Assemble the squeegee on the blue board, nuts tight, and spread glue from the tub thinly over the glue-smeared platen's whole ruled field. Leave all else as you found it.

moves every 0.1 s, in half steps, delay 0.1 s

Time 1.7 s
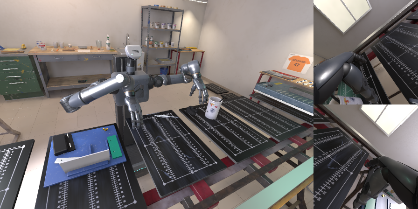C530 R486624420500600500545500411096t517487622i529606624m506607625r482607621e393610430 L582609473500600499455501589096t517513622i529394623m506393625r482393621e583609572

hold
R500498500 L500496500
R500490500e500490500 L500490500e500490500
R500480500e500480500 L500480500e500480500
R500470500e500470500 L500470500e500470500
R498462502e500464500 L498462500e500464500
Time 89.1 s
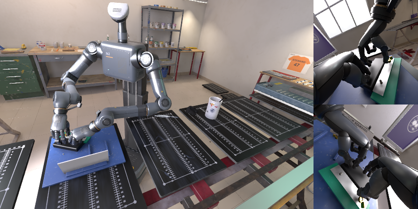C530 R389649400500600501514501401045t519514624i526575625m506575624r487541566e351605506 L406650396457590505574532560000t517459622i524448625m506451623r487459561e524613451

R459502513t498506499e476488521
R469502528t497504499
R486502538t496500500 L502516500
R503504540t496497500 Lm500499501
R522504532t497494501
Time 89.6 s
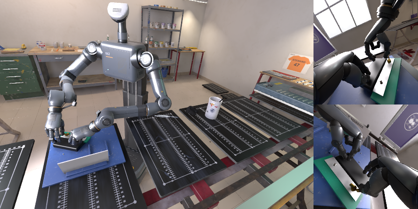C530 R383649406499600500514500401032t518526622i526575625m506575624r487541566e346604514 L406650396457590505574532560000t517459622i524448625m506451623r487459561e524613451

R535506520t498492501
R542504501t500491501
R542504485t502492501 Lt501488496i499508497m500503500
R532502468t505495501 Lt503478491i499513495m500508497r500500499
R517500458t507501501 Lt503475488i499515493m500510495r500499498
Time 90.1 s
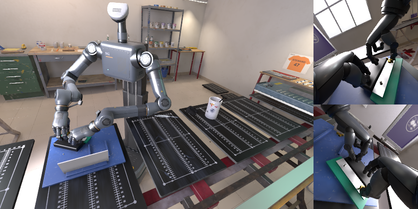C530 R390649407499600501514501401045t512513623i526575625m506575624r487541566e350606511 L406650396458590505574532560000t517458622i524448625m506452622r487459561e524613450

R497500458t506505501 Lr500500497
R478500464t504509500 Lt504478489r500499497
R463500480t501510500 Lt504477490
R460500499t499509499
R464502518 Lr500499499
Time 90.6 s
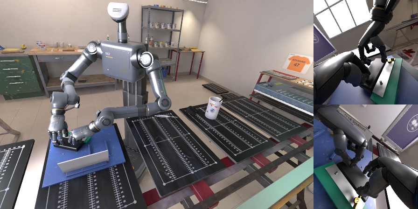C530 R387649399499600501514501401040t521518624i526575625m506575624r487541566e349604507 L406650396457590505574532560000t516455621i524448625m506452622r487458557e524613451

R474504533t497502499 Lt503482491i499513494m500508496r500499498
R493504539t497499500 Lt502490495i499509497m500504499r500499498
R510504537t496496500 Lt500498498i500505498m500500501r500499498
R527502527t497494501 Lt500503500i500502499m500498502
R538502514t498492501 Lt500503500r500501502
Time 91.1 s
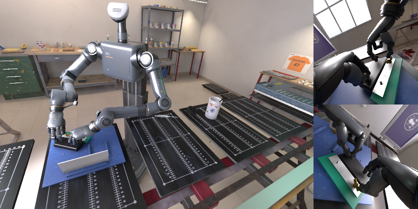C530 R384649408499600500514501401033t516526623i526575625m506575624r487541566e347605515 L406650396457590505574532560000t517457622i524448625m506452622r486456555e524613451

R542504495t500492501 Li500501500m500497503r500502504
R540502477t503493501
R528502464 Lm500496503r500501503
R515502458t509501501 Lm500496503r500500502
R499502458t511508500 Lr500500502
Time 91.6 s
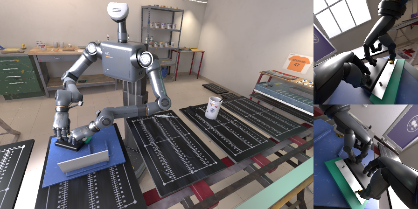C530 R390649405499600501514501401052t509506623i526575625m506575624r487541566e351606509 L406650396458591505574531560000t517459622i524447625m506452622r487459559e524613450

R488500463t511516500
R491500473t510523500 L502516498504500500500i500502499
Rt508525499
Rt508526499
Rt508527498
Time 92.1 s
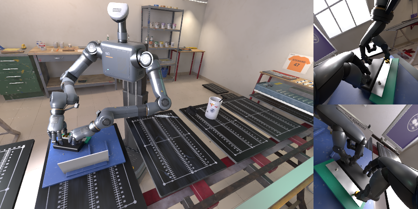C530 R387649400499600502514502401052t516506623i526575625m506575624r487541566e351605506 L406650396458590505574532560000t517459622i524448625m506451622r487458561e524612450

Rt508527497
R507502491t507527497
R493502493t507525496e492494503
R480502498t507523496 Lm500498502
R475502511
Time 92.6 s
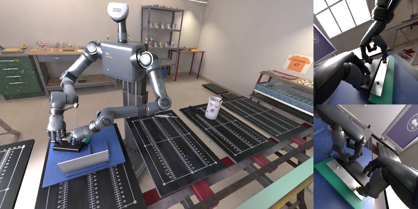C530 R385649401499600501514502401036t520522623i526575625m506575624r487541566e349603508 L407650396457590505574532560000t517459622i524448625m506450623r487458561e524612450

R481502524t502515497 L500516502t500499500
R494500531t499508498
R512500533t497499500 L500516500
R529502525t495486503
R537502510t495483503 Lt501489496i499507497m500503499
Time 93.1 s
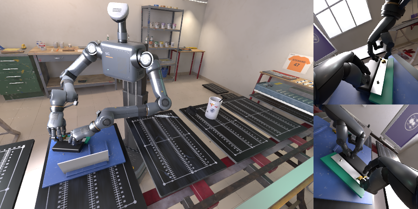C530 R385649409499600501514501401023t522535621i526575625m506575624r487541566e347605515 L406650396457590505574532560000t517459622i524448625m506451622r487458561e524613450

R537502490t496486502 Lt503479491i499512495m500508497
R531502474 Lt504475488i499515493m500510495r500500498
R518502464 Lt504476489i499514494
R503500461 Lr500499497
R497500474 Lm500510496
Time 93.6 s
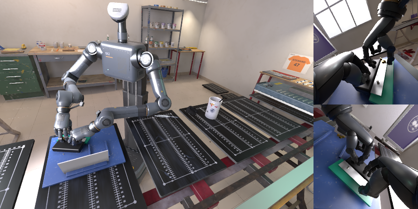C530 R392650404499600501514501401039t517519623i526575625m506575624r487541566e351606508 L406650396457590505574532560000t517455621i524448625m506452622r487458559e524613450

Lt504478490i499516493r500499498
Rt499500500
Lt502485493i499512495m500506497r500499498
L502516502t501493496i499507497m500503499r500499498
Lt500501499i500503499m500499501r500499498
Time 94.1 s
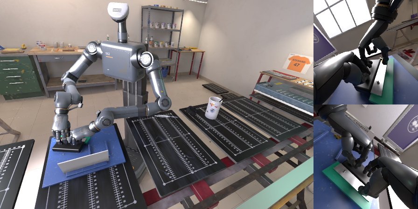C530 R392650402499600501514501401040t518519623i526575625m506575624r487541566e352606507 L406650396457590505574532560000t516456622i524448625m506451622r486457556e524613450

R498494496 Lt500503500i500501499m500498502r500501500
R491480495t498499500 Li500501500r500501502
R478476485 Lm500498502r500502504
R460488471 Lr500501504
R456498465 Lr500501503
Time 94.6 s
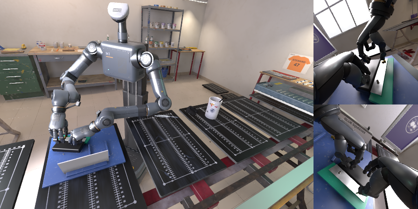C530 R387646399499600501514501401040t516518623i526575625m506575624r487541566e350603505 L406650396457590505574532560000t517459622i524447625m506451622r487458559e524613450

R464500470t501500500
R478500481 Lr500500501
Li500502499r500500501
Lt501490496i499507497m500502500
Lt502480492i499512495m500507497
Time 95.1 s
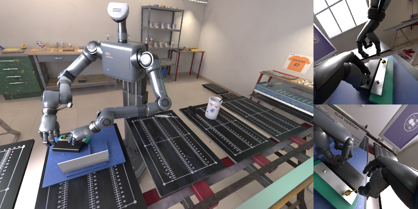C530 R382646394499600501514501401040t517518623i526575625m506575624r487541566e350601503 L406650396457590505574532560000t517459622i524448625m506451622r487459561e524613450

R500502498 Lt503475489i499514494m500510496r500500498
L502506502
L502492500m500510496r500499497
L504486498502494498500i499515493m500510495r500499498
L505484493500486500500t503482491i499513494m500508495r500499498
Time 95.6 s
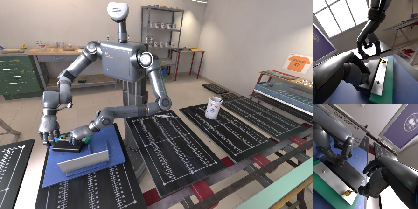C530 R382646394499600501514501401040t517518623i526575625m506575624r487541566e350602503 L407648395458591505573530561000t516455621i524448625m506452623r487458558e524613451

L507492493500482500500t502489495i499509496m500504498r500499498
L509500493500482500500t501497498i500504498m500500501r500499498
L507508493498486500500t500503501i500501500m500497502r500499498
L503516496498492500500t499503500r500500501
L500518498i500501500r500501503
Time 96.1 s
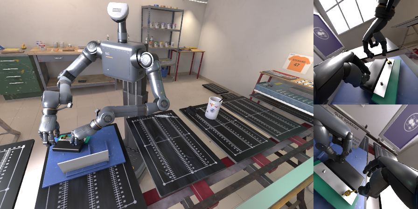C530 R382646394499600501514501401040t517518623i526575625m506575624r487541566e350601503 L409649394457591499564531570000t517458622i524447625m506450624r486457555e522618458

L500520500r500502504
L502518502m500498501r500502503
R498502500 L502518502r500501502
Li500501499r500500502
L500518500504500498500
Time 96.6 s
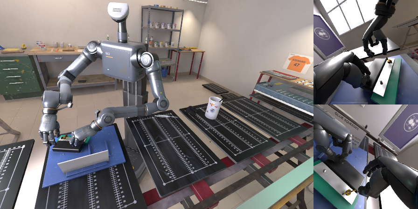C530 R382646395499600501514501401040t517518623i526575625m506575624r487541566e350601503 L408650393457590498564532570000t516459621i524447625m506450623r487459560e521618459

Li500502499r500500501
Li500502500
R500492500 L502518502
R501478506
R504484520
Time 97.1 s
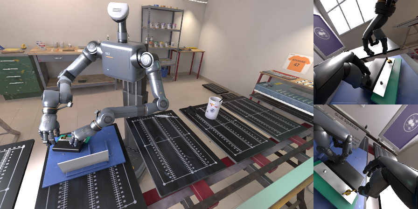C530 R382643395499600501514501401040t517518623i526575625m506575624r487541566e349601503 L408650393457590498564532570000t516459621i524448625m506450623r487459561e521618458

R507508539
R507528539 Lt499499500
R503538522 Li500502499
R509532509e503506508 Lm500499501
R523516509
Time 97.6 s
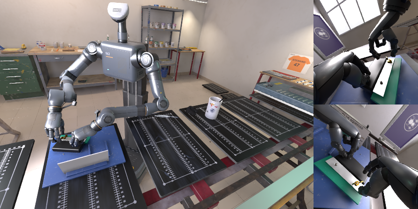C530 R384649403499600501514501401040t517518623i526575625m506575624r487541566e348604510 L408650393457590498564532570000t516459622i524448625m506450623r487459561e521618458

R537504504
R539502491 Lm500499502
R532502478 Lt501489497i499507498m500504500
R522500465 Lt503480492i499512495m500509497r500500499
R507500459t500504500 Lt504475489i499515494m500511495r500499498
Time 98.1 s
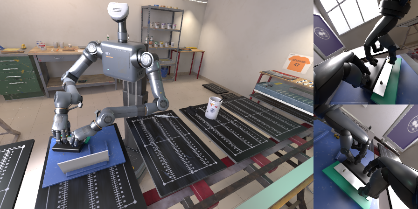C530 R393649400499600501514501401043t518516624i526575625m506575624r487541566e352605506 L408650393457590498564532570000t516457621i524449625m506450623r487459561e521618458

R489502459 Li499515493m500511494r500499497
R474502469 L502518502
R464500482t500499500 Lt504478490r500499498
R461500497t500499500 Lm500511495
R465502512 Lt503485493i499511495m500507497r500499498
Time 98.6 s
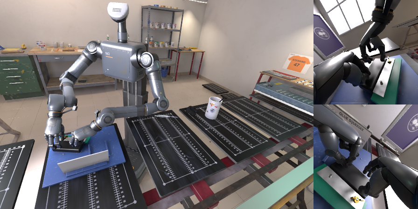C530 R386649394499600501514501401040t517519624i526575625m506575624r487541566e352603502 L408650393457590498564532570000t516455621i524448625m506451623r486457557e521618458

R473502525 Lt501493497i499507497m500504499r500499498
R484502536 Lt500501499i500502499m500500501r500499498
R499504538 Lt500503500i500501500m500499502r500500499
R516504534t499496500 Lr500502502
R531502522 Lt500501500m500498502r500502504
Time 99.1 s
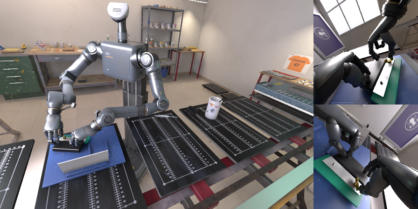C530 R384650403499600500514501401037t516522623i526575625m506575624r487541566e349604510 L408650393457590498564532570000t516458622i524447625m506450623r486457556e521618458

R541502507t501495501
R534494496t502496501 Lr500501503
R513480490
R489476475
R469486457t501502500 Lm500499501r500500501
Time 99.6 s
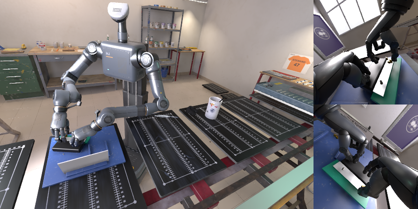C530 R389646402499600501514501401043t517516624i526575625m506575624r487541566e350604508 L408650394457590498564532570000t516459622i524448625m506450623r487459560e521618458

R462498454t500503500
R469502461 Li500502499
R481502476
R491500491 Lm500499502
hold
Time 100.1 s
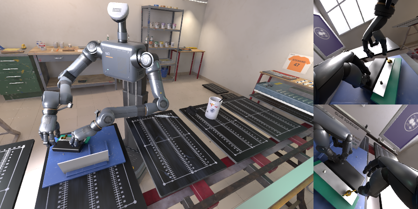C530 R382646394500600501514501401040t517518624i526575625m506575624r487541566e350602503 L408650394457590498564532570000t516459622i524448625m506450623r487459561e521618459

hold
hold
R505502511t500498499i500502500m500502500e493498509
R509502527
R513502539
R515504544
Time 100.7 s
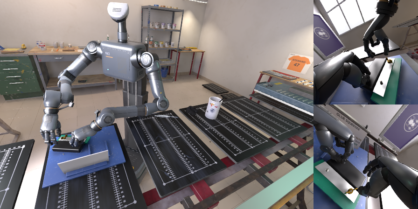C530 R383646398499600501514501401043t517517623i526577625m506577624r487541566e348602507 L408650393457590498564532570000t516459622i524448625m506450623r487459561e521618458

R515502539502500498500
R511502527502494498500 Lt500499500
R505504511502456500500
R500504502502418500500
R498500496500400498500 Lm500500501
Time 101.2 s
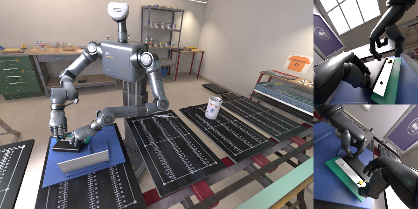C530 R387646406499600501536501407044t517516623i526577625m506577624r487541566e343598510 L408650394457590498564532570000t516459622i524448625m506450623r487459561e521618458

R497500494500404498500t500503500i500497500m500498500
R499510494500440498500t500505500
R502520496500478498500t501517498i499492499m500493499r500500498
R498520498t500503500i500496500m500496500r500500501
R498512498t500501500m500496500r500500501
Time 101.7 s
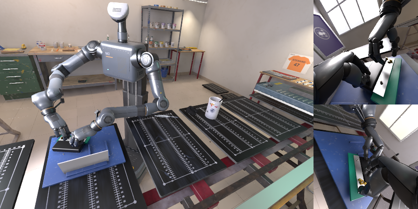C530 R387649406500600500580500440030t517526623i526572624m506573624r487541566e342592503 L408650393457590498564532570000t516459622i524448625m506450623r487459561e521618459

Rt500509498i500494499m500495499r500500499
Rt500498501i500499500m500499501r500499500
Rt500506499i500496499m500497499r500500499
Rt500496502i500500501m500500501r500500501
Rt500502501i500497501m500496501
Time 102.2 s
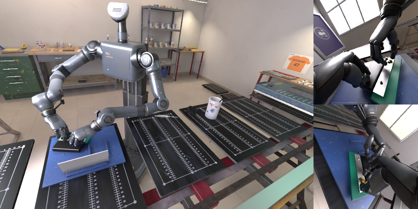C530 R386650406500600501580500439023t517528623i525567624m506569624r487540566e342592503 L408650394457590498564532570000t516459622i524448625m506450623r487459561e521618458

Ri500497501m500497501 Li500502499
Rt500504500i499495500m500495500
Rt500505500i499493500m500494500
R500502498t500505500i499494500
Rt500504500i499494500m500495500 Lm500500501
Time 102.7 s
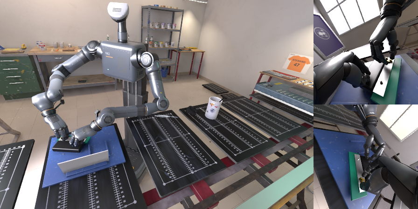C530 R386650406500600500580500439012t517532624i525560625m506562625r487540567e342592503 L408650393457590498564532570000t516459622i524448625m506450623r487459561e521618458

Rt500505500i499493500m500494500
Rt499500500i499493500m500494500
Rm500494500
Ri500498499m500494500
R500504498502506500500t501511497i500494497m500498498r500500499
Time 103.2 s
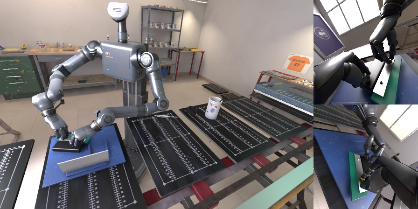C530 R387650406500600500580500439005t516532624i524554626m506554625r487540567e342592503 L408650394457590498564532570000t516459622i524448625m506450623r487459561e521618458

R498504498502542500500i500494498m500499498r500500498
R498504498500580500500m500499498e504536546
R498504500500598500500
R498504500500602500500i500495498m500495498r500500499
R500504498498602502500t502507498i500494498m500494497r500500499 Lt500499500m500501501
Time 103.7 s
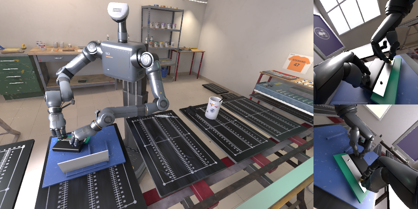C530 R386650406501600502523501403000t516538623i524552625m506556625r487540565e346602511 L408650394457590498564532570000t516459622i524448625m506450623r487459561e521618458

R500504500498602502500
R500504500500602502500t502509498i499494498m500493497r500500499
R502504500500602502500t503510497i499493497
R502504500500602502500
R502504500500602502500t503512496i499491497m500492496r500500499
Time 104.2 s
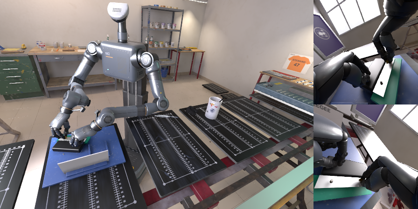C530 R386650406501600501434501425000t516539623i524552625m506555625r487540563e366615507 L408650393457590498564532570000t516459622i524448625m506451623r487459561e521618458

R504504500500602502500e585504437
R506504499502594502500t503513496i499489496m500491496 Li500503500
R506504499502558502500t503514495m500490495r500501499
hold
R506504499500504500500t504515494i499487494m500489494 L502518502t501494498i500505498m500501500
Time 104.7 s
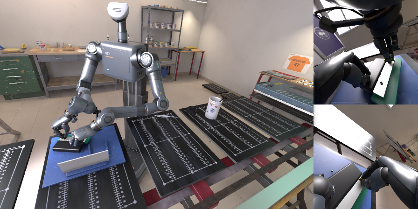C530 R386650406500600501402500479000t516540623i524552625m506555625r487541562e382615496 L408650393457590498564532570000t516459622i524449625m506451623r487459561e521618458

Lt502484494i499510496m500506498
R506504499502500500500t504516494i499486494m500489494r500500499 Lt504474488i499514493m500511495r500500499
R506504499502496500500t503513496i499490496m500491496 Li499514493m500511495r500499497
R506504497502484500500t501504499i500496499m500497499 Lt504476489
R506504499502470500500t500499500i500501500m500501500r500500501 Lr500499497
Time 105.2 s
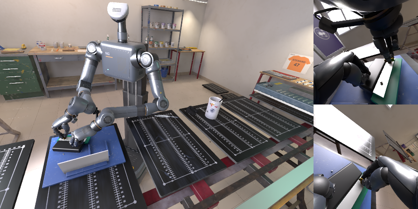C530 R386650406500600501403500475000t516541623i524553625m506555625r487541561e381615496 L408650393457590498564532570000t516455621i524449625m506451623r487458559e521618458

R504504500500464498500t500498500m500501500r500500501
R504504498500466498500t500497500i500501500m500502500 Lm500511494
R504504498502478500500t500497500i500500499m500503500
Rm500502500 Lt503485493i499511495m500507496r500499498
R502494498t500490501i501508499m500507500r500500501 Lt502492497i499507497m500503499
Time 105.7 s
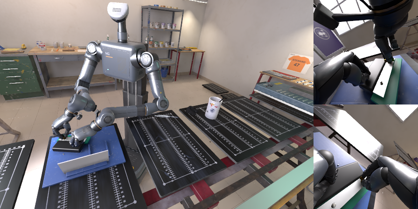C530 R386650406500600501411500454002t516539622i524557626m506558625r487541562e376616500 L408650393457590498564532570000t516455621i524448625m506451622r486457557e521618458

R500486500t500482501i501515498m500511500r500499503 L502518502t500501499i500502499m500500501r500499498
R500482500t501479500i502523497m500516499r500499504 Lt500503500i500501500m500499502r500500501
R500486498500494498500t501484500i502516499m500514500 Lm500499502r500501503
R500492496500458498500t501493500i501507500r500500502e458496521 Lr500502504
R498500498500422500500i500500501e427492545 Lr500502504
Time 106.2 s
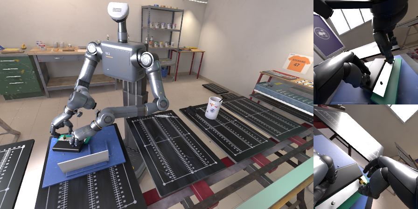C530 R387646406500600501419501442044t517517623i526578624m506575625r487540566e372616502 L408650393457590498564532570000t516459622i524447625m506450623r487458558e521618459

R498502500500406500500
R498502498500400498500
R498500498500400498500 Li500502499r500500501
R498500498500402498500
R498500496500402498500
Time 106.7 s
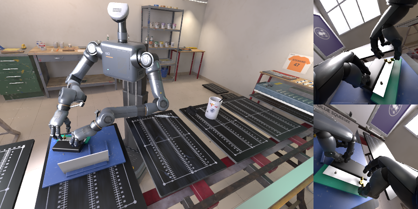C530 R387646406499600501496501400043t517517623i526577624m506576625r487540566e352608512 L408650393457590498564532570000t516459622i524448625m506450623r487459561e521618458

R498500496500402498500
R498500496502400498500
R498500496502400496500
R498500496502402496500
R500500496500402498500
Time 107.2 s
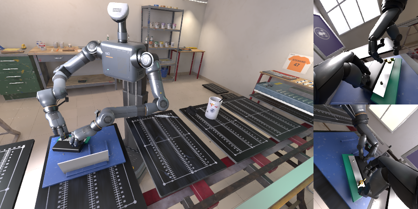C530 R386647407499600501578501437043t517517623i526577624m506576625r487540566e342592504 L408650393457590498564532570000t516459622i524448625m506451623r487459561e521618458

R502498496500402498500
R502498496502400498500
R502498496502400498500
R502502498502408498500t500503500i500498500m500497499
R500512498502442500500t500505500 L504518502
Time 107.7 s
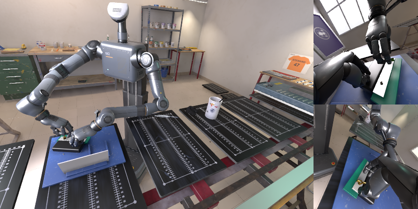C530 R387646406501600500597499523042t517517623i526577624m506576625r487540566e353585482 L408650393457590498564532570000t516459622i524448625m506451623r487459561e521618458

R500522498502478500500t501515498i499493499m500493498r500500498
R498520500t500503500i500496500m500496500r500500501 L500518502
R498512500t500501501i500496501r500500501
R500506498t500510498i500495499m500495499r500500499 L502518500
Rt500498500i500499500m500500501r500500501
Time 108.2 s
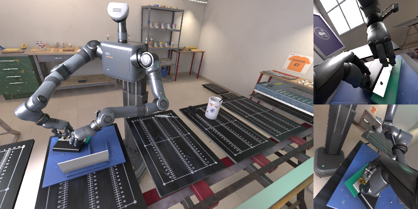C530 R387650406501600501595499532028t517525623i526570625m506570624r487540567e357585479 L408650393457590498564532570000t516459622i524448625m506451623r487459561e521618458

Rr500500501
Rt499497501i500500501m500500501r500500501
Rt499502501i500497501m500495500
Ri500496500
Rt500504500i499495500m500495500
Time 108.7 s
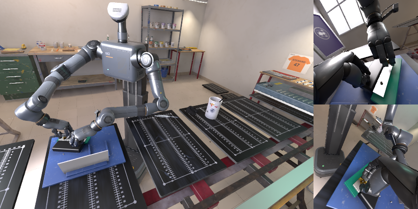C530 R387650406501600501595499532023t516527624i525568625m506566625r487540567e357585479 L408650393457590498564532570000t516459622i524448625m506451623r487459561e521618458

Rt500505500i499494500m500495500
Rm500495500 Li500502500
Rt500504500i499494500m500495500 Li500502499
Rt500504500i499494500m500495500
Rt500504500i499494500m500495500 Li500502499
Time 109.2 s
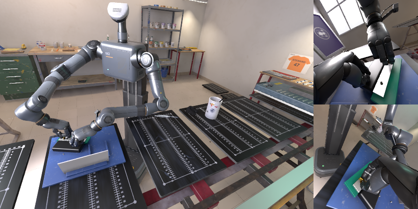C530 R387650406501600501595499532010t517533624i525559625m506559625r487540567e357585479 L408650393457590498564532570000t516459622i524448625m506451623r487459561e521618458

Rt501500500i499494500m500495500
Rt500499500i499494500m500495500
Rt501508498i500495498m500497498
R500502498500506500500r500500498
R498504496500538500500t501510498m500498499
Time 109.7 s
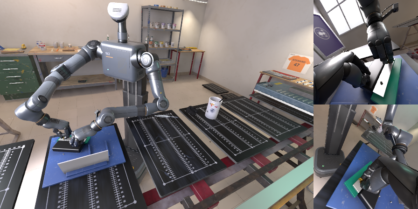C530 R387650406500600501595499531000t517536623i524553624m506553624r487540567e356585480 L408650393457590498564532570000t516459622i524448625m506450623r487459561e521618458

R498504498500570502500i500497499m500498499r500500498 Lt500499500i500503499
R496504500500586500500m500496498r500500498 L500518502
R498504498500588500500t501506498i500496499m500494497 L502518502
R498504498500588500500t501507498e459518575 Lt500498500
R498506500500588500500t502508497i500496498m500493497r500500499 Lt501489496i499507497m500504499r500500501
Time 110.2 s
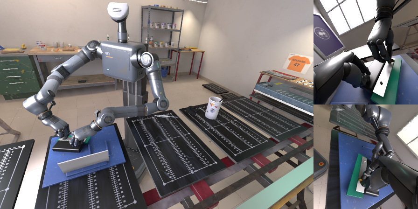C530 R387650406499600501591501458000t516538623i524551624m506554624r487541564e344591498 L408650394457590498564532570000t516459622i524448625m506450623r487459561e521618458

R498506500500588500500t502510497m500493497 Lt503479491i499512495m500509496r500500499
R498504500498588500500 Lt504475488i499515493m500511494r500499498
R500504502498588500500t502511496i500494498m500492496r500500499 Lt504476489
R502504502500582500500 Lm500511495r500499497
R502504500500552500500t502512495i499493497m500491495 Lm500511495
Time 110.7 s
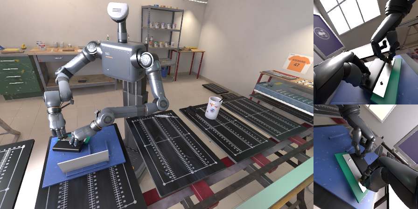C530 R386650406500600501532501405000t517540623i524552624m506554624r487541562e344600511 L408650393457590498564532570000t516455621i524449625m506451622r487458559e521618458

R504504500498520500500
Rt502514495i499493497m500490495r500501499
Rt503515494m500489495 Lt503485493i499511495m500507497r500499498
R502502500502506500500 Lt502492497i499506497m500503499
R504504500502534500500t503517493i499492497m500489494 Lt500501500i500502499m500499501r500499498
